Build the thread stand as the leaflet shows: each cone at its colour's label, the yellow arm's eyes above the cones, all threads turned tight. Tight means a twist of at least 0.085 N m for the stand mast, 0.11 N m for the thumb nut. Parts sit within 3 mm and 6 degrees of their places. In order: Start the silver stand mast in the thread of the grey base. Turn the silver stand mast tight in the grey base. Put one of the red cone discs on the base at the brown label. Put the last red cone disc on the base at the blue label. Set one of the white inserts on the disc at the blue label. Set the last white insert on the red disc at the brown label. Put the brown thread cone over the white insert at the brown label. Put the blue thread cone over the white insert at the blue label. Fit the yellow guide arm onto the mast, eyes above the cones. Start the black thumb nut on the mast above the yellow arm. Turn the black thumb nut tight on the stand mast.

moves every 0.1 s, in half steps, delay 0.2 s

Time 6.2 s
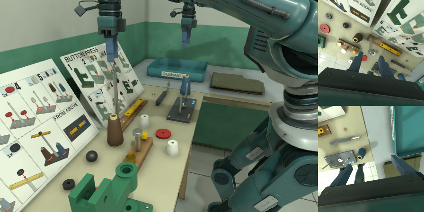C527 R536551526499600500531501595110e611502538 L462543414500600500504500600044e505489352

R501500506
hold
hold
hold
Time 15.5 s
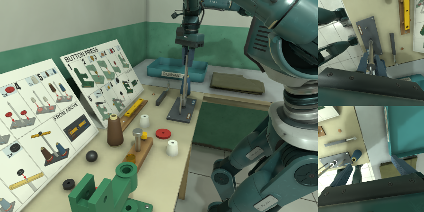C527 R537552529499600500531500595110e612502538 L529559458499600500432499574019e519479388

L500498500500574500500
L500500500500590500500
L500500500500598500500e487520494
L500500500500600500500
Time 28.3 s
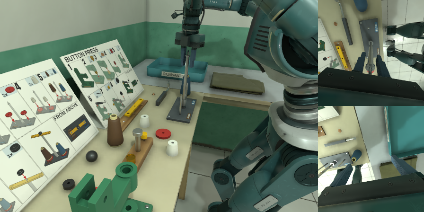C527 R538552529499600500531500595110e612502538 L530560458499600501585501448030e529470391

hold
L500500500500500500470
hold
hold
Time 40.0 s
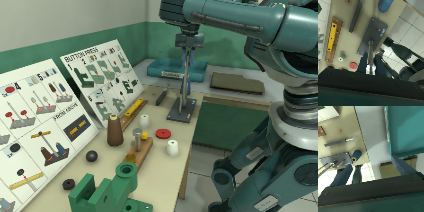C527 R537552529499600500531500595110e612502538 L529560458500600500600500494019e510503385

hold
hold
L500500500
L500500500500484500500
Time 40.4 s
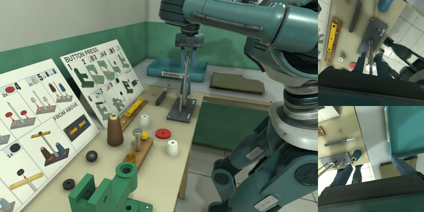C527 R537552529499600500531500595110e612502538 L529560458500600500600500494030e510503385

L500500500500460500500
L500500500500434500500
L500500500500410500500
L500500500500394500500
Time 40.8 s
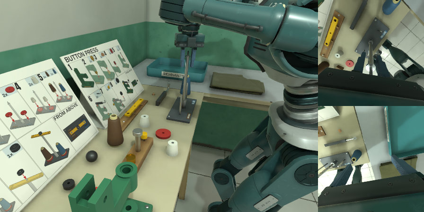C527 R537552529499600500531500595110e612502538 L529561458499600500598501522030e510502385

L500500500500390500500e504482499
L500500500500390498500
L500500500500388498500
L500500500500388500500
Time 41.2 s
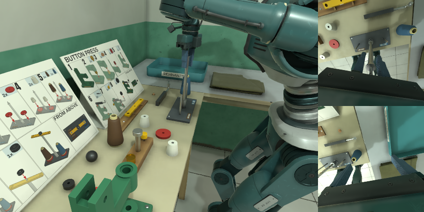C527 R537552529499600500531500595110e612502538 L529560458499600500552500585030e510499386

L500500500500388500500
L502500500500390498500
L500500500500390498500e506480501
L500500500500390500500
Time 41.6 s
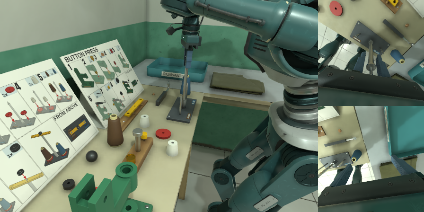C527 R537552529499600500531500595110e612502538 L530561458499600500472500596030e511497386

L500500500500388500500
L500500500500388498500
L500500500500390498500
L500500500500390500500
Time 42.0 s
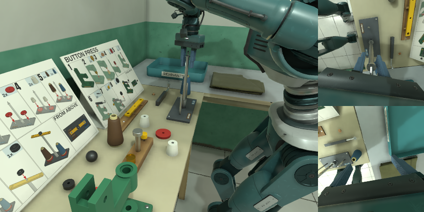C527 R537552529499600500531500595110e612503538 L529561458500600500410500544030e512492386

L500498500500390500500e511472502
L500500500500388498500
L500500500500388498500
L500500500500390500500
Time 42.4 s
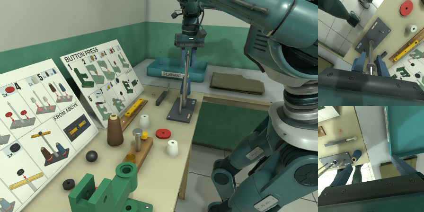C527 R537552529499600500531500595110e612502538 L529561458500600500407500464030e514487387

L500500500500390500500
L502500500500390498500
L500500500500390498500
L500500500498388498500e524468510
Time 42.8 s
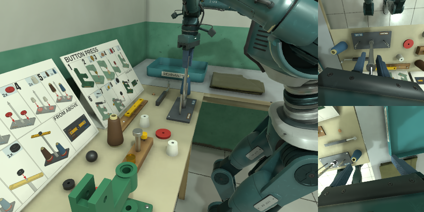C527 R537552529499600500531500595110e612502538 L530561458500600501463501407030e517482387

L500500500498388498500
L500498500500390500500
L500498500500390500500
L500500500500400500500
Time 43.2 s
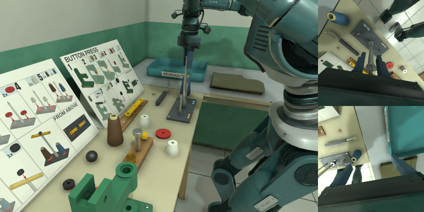C527 R537552529499600500531500595110e612502538 L530561458500600501544501410030e522476389

L498500500500420500500
L500500500500448498500
L500500500500478498500
hold
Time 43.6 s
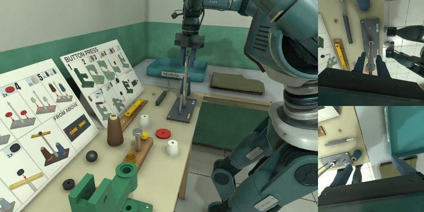C527 R537552529499600500531500595110e612502538 L530560458499600501587501451030e527471391

hold
L500500500500500500470
hold
hold
hold
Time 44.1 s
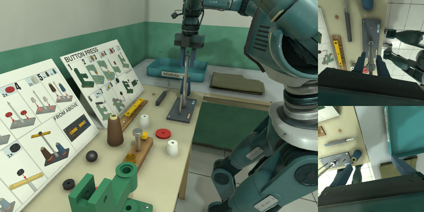C527 R537552529499600500531500595110e612502538 L529561458500600501588501453025e527471391

hold
hold
L502500500500514500500
L502500500500536500500
L502500500500562502500
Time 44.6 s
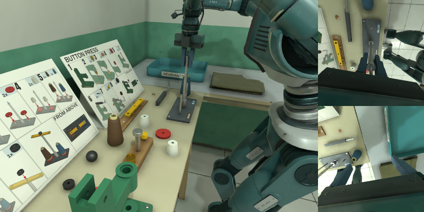C527 R537552529499600500531500595110e612502538 L529561458500600501588501452019e526471391

L502500500500586502500
L502500500500600500500
L502500500500606500500
L502500500502606502500
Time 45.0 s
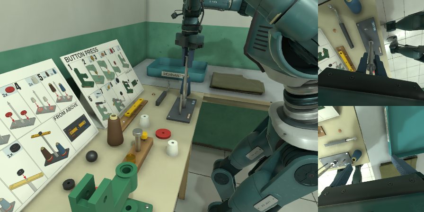C527 R537552529499600500531500595110e612502538 L529561458500600500553501415019e522476389

L502500500502604502500
L502500500502606500500
L502500500500606500500
L502500500500604502500
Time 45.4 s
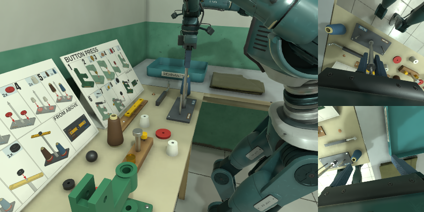C527 R537552529499600500531500595110e612502538 L529561458500600500477500403019e517482388

L500500500502604502500
L502500500502604500500
L502500500500606500500
L502500500500606500500
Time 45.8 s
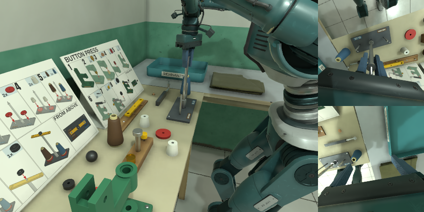C527 R537552529499600500531500595110e612502538 L529561458500600500415500448019e514488387

L500500500500604500500e493516497
L500500500502606500500
L500500500502606500500
L500502500500604502500
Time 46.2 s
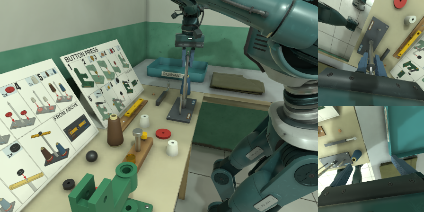C527 R537552529499600500531500595110e612502538 L529561458500600500403500523019e513492386

L500502500500604502500
L500502500500606502500
L500502500500606500500
L500502500502606500500
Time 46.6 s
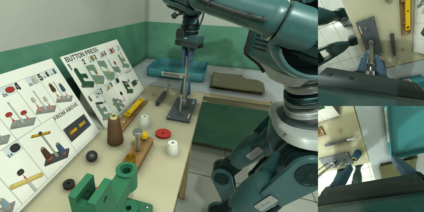C527 R537552529499600500531500595110e612502538 L529561458499600500448500585019e511496386

L500502500502604500500e498506500
L500502500500604502500
L500502500500606502500
L500502500500596500500
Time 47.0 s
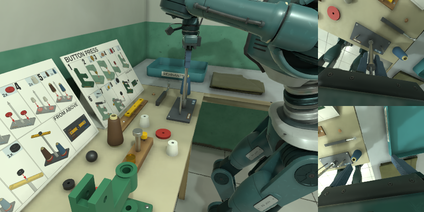C527 R537552529499600500531500595110e612502538 L529561458499600500523500597019e511498386

L502502500500576500500
L502500500500556500500
L500500500500542500500
L500500500502534500500
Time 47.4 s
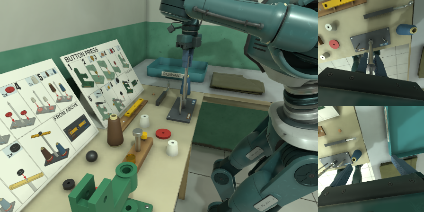C527 R537552529499600500531500595110e612502538 L529561458499600500577500564019e510501386

L500500500502530500500
L500500500500524500500
hold
hold
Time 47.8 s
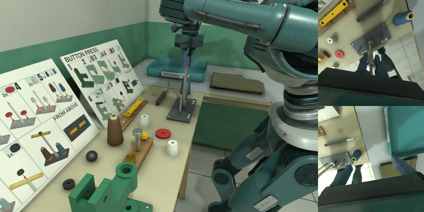C527 R537552529499600500531500595110e612502538 L529561458499600501590500544019e510501385

hold
L500500500500508502500
L500500500500516502500
L500500500500518500500
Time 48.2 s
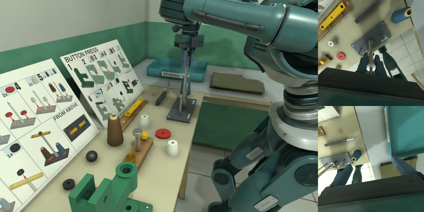C527 R537552529499600500531500595110e612502538 L529561458499600501591500541019e510502385

L502500500500518500500
hold
hold
L500500500500502500517
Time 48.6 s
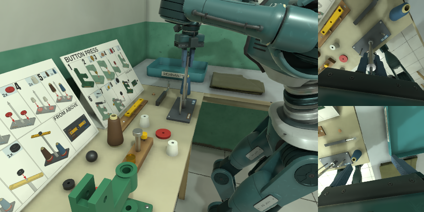C527 R537552529499600500531500595110e612502538 L529561458499600501595501530019e510502385

hold
hold
hold
hold
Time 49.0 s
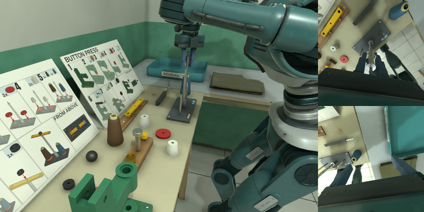C527 R537552529499600500531500595110e612502538 L529561458499600501596501529034e510502385

hold
L500486500
L499472496
L494478477
L488494451498496500500
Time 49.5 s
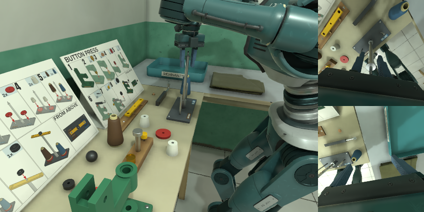C527 R537552529499600500531500595110e612502538 L529559458499600501596501529036e510500385

L481508424498486498500
L476514407498476498540
L474518397495468497540
L476522393493462497538e484498405
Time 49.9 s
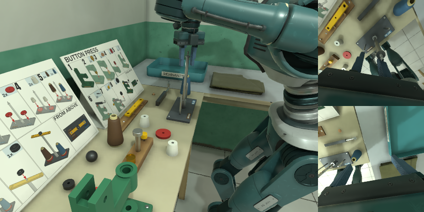C527 R537552529499600500531500595110e612502538 L526558446499600500593500536036e505500371

L476522393493458497500
L476520395493458495500
L474522395493458495500
L472524395495458495500
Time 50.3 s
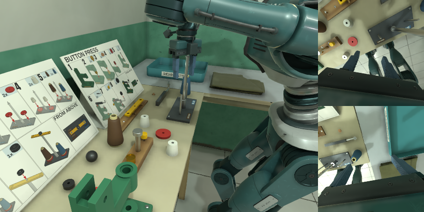C527 R537552529499600500531500595110e612503538 L521562423502600497579500561071e502501349

L468522396495460495500
L464522399495460495500
L459522402495458495500e534510403
L451522405495458495500
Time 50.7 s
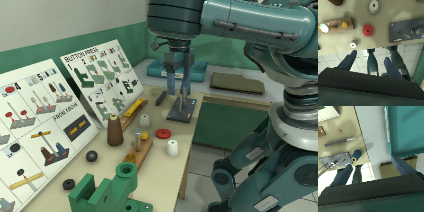C527 R537552529499600500531500595110e612503538 L515567400507600495557500582078e506505325

L446522410497460494500
L440524413497460494500
L433522416497458494500
L430522421497458494500
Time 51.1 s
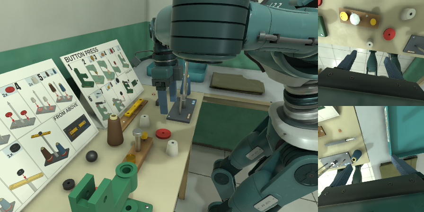C527 R537552529499600500531500595110e612502538 L504572379513599497529499596078e515508307

L426522423499460496500
L424522426499460496500e519502479
L425522428499458494500
L423522428499458494500
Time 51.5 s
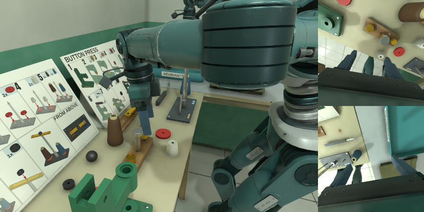C527 R537552529499600500531500595110e612502538 L489577362518598501498500600078e521511300

L425528428501460496500
L427534431501462496500
L435544438500470498500
L445554449500478498500
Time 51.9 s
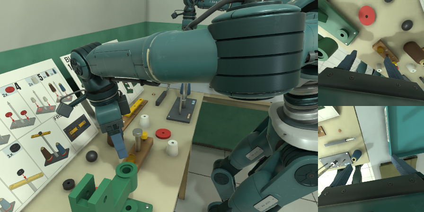C527 R537552529499600500531500595110e612503538 L473582346521597508467500594078e521513300

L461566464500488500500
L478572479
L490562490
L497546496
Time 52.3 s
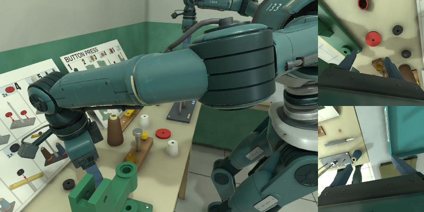C527 R537552529499600500531500595110e612503538 L462595336522597512454500589078e517520305

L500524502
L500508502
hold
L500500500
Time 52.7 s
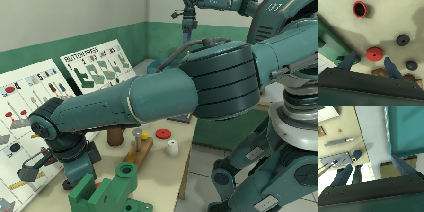C527 R537552529499600500531500595110e612503538 L461603336521597511454500589078e516522307

L500500502
L508498513
L519498527
L527498538e503488493
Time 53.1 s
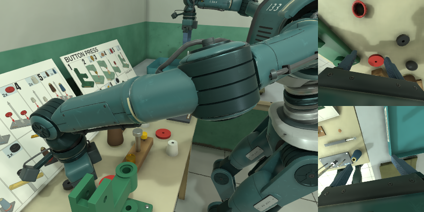C527 R537552529499600500531500595110e612503538 L462603337521597511454500589078e516522306

L530500544
L523504537500498500500
L516512524500498500495
L510522512
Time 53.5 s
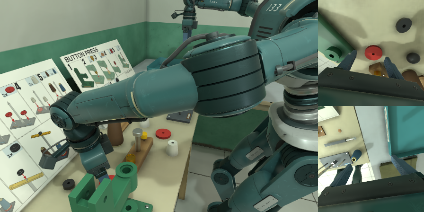C527 R537552529499600500531500595110e612503538 L468603345521597511454500589078e517521305

L505530507500500500495
L502530502500500500494
L500524500
L500514500
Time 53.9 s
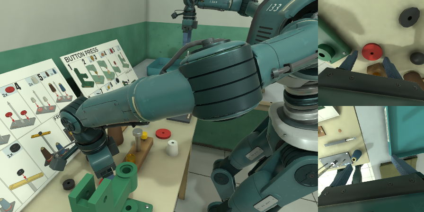C527 R537552529499600500531500595110e612503538 L469609347521597511454500589067e516523307

hold
hold
L500500500500500500495
hold
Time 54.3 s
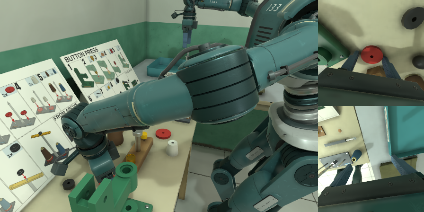C527 R537552529499600500531500595110e612503538 L469611347521597511453500588067e516524307

L500500500500500500495
hold
L500500500500500500495
hold
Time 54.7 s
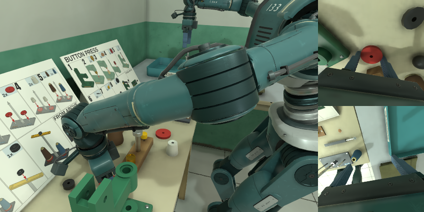C527 R537552529499600500531500595110e612503538 L469611347521597511453500588057e516524307

L500500500500500500495
hold
L500500500500500500504
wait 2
L500480500
L498458500
L498432500
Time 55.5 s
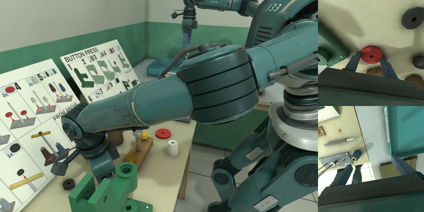C527 R537552529499600500531500595110e612503538 L469609347521597511453500589056e516523307

L500414502
L506408509
L511416516
L517428528500502498500e503470493
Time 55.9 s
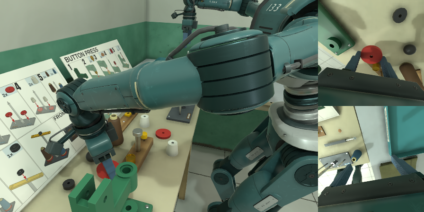C527 R537552529499600500531500595110e612503538 L469592348520597511453500588056e519517303

L523440539500504498500e502474500
L529454552500504500500e497482505
L536468559500506500500e495488507
L543478572502506500500e490488514
